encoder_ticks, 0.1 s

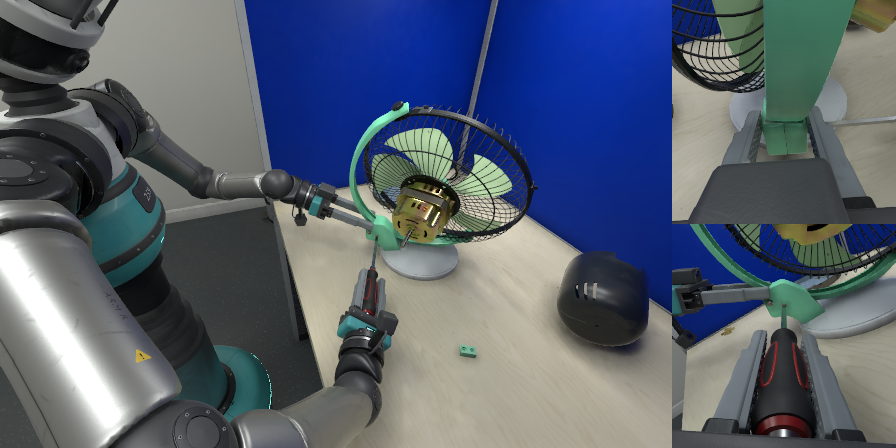R joints 62 60 -110 88 -140 -48 53, 437 -123 64, 47 88 -2, 76 -42 -50, 30. L joints 18 33 -40 118 7 -43 33, 495 38 90, 84 -42 -35, -45 -89 0, 38. Torso joints 157. Camera 256 -515 507, 22 78 -58, 95 -30 -3
2753,2730,793,3050,452,1500,2650,30,2254,2425,1594,3386,2124,1555,2419,38,157

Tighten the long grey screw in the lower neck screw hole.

2704,2732,861,3041,402,1501,2345,0,2256,2426,1590,3387,2129,1561,2416,26,157
